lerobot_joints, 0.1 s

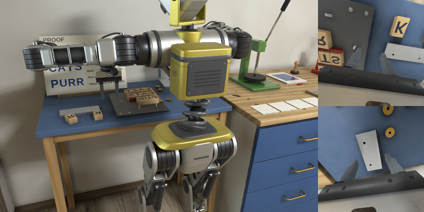R joints 93 19 -107 64 -80 77 -132, 555 -119 60, 0 0 -100, 8 100 0, 74. L joints 73 73 -81 137 80 -88 62, 298 252 69, 1 0 -100, 4 100 0, 53. Torso joints 426. Base. Camera -779 378 490, 87 -29 -41, -32 -95 1
{"right_j1.pos": 93.2, "right_j2.pos": 18.6, "right_j3.pos": -106.9, "right_j4.pos": 63.8, "right_j5.pos": -79.9, "right_j6.pos": 77.2, "right_j7.pos": -131.9, "right_grip.pos": 67, "left_j1.pos": 72.5, "left_j2.pos": 73.0, "left_j3.pos": -81.5, "left_j4.pos": 136.9, "left_j5.pos": 80.3, "left_j6.pos": -87.9, "left_j7.pos": 61.6, "left_grip.pos": 48, "t1.pos": 425.6, "forward.pos": 0.0, "left.pos": 0.0, "turn_left.pos": 0.0}

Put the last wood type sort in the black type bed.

{"right_j1.pos": 93.9, "right_j2.pos": 18.4, "right_j3.pos": -108.5, "right_j4.pos": 63.8, "right_j5.pos": -78.7, "right_j6.pos": 76.2, "right_j7.pos": -132.1, "right_grip.pos": 67, "left_j1.pos": 71.1, "left_j2.pos": 83.9, "left_j3.pos": -81.7, "left_j4.pos": 137.1, "left_j5.pos": 80.7, "left_j6.pos": -84.2, "left_j7.pos": 77.9, "left_grip.pos": 48, "t1.pos": 427.2, "forward.pos": -0.1, "left.pos": 0.0, "turn_left.pos": 0.0}
